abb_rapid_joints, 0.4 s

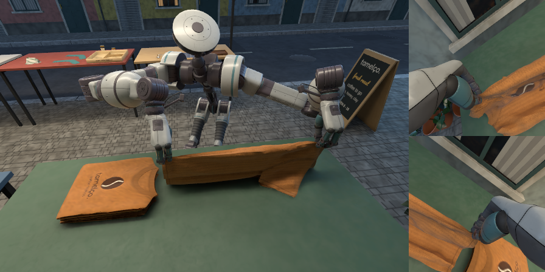R joints 131 28 -79 102 -109 81 -130, 764 68 189, -6 -3 -100, 91 42 -6, 0, tips 20 47 154, 30 59 154, 5 61 154. L joints 20 69 54 121 66 -103 32, 513 622 191, -6 -2 -100, -91 -41 6, 0, tips 20 -45 153, 28 -65 155, 6 -64 154. Torso joints 272. Base. Camera 1234 371 690, -76 -25 -60, -30 95 -2
T_ROB_R: MoveAbsJ [131.1,27.5,-78.9,102.1,-109.0,80.6,-129.7], vmax, fine, tool0;
T_ROB_R: g_MoveTo 0.0;
T_ROB_R: Set_thumb [20.1,46.8,153.9];
T_ROB_R: Set_index [30.1,58.5,153.6];
T_ROB_R: Set_middle [4.8,61.2,154.3];
T_ROB_L: MoveAbsJ [19.6,69.1,53.5,121.2,66.5,-103.1,31.8], vmax, fine, tool0;
T_ROB_L: g_MoveTo 0.0;
T_ROB_L: Set_thumb [20.4,-45.1,153.4];
T_ROB_L: Set_index [27.9,-65.1,154.9];
T_ROB_L: Set_middle [6.1,-63.9,154.3];
Set_torso [271.9];
Set_base [0.0,0.0,0.0];

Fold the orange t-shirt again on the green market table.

T_ROB_R: MoveAbsJ [129.8,24.2,-79.9,94.9,-106.6,80.9,-133.6], vmax, fine, tool0;
T_ROB_R: Set_thumb [25.5,82.3,138.3];
T_ROB_R: Set_index [28.0,38.5,144.2];
T_ROB_R: Set_middle [6.6,50.9,148.9];
T_ROB_L: MoveAbsJ [19.0,72.2,48.3,115.9,68.1,-100.3,32.1], vmax, fine, tool0;
T_ROB_L: Set_thumb [25.6,-79.2,138.7];
T_ROB_L: Set_index [28.7,-42.0,143.9];
T_ROB_L: Set_middle [6.8,-54.3,149.4];
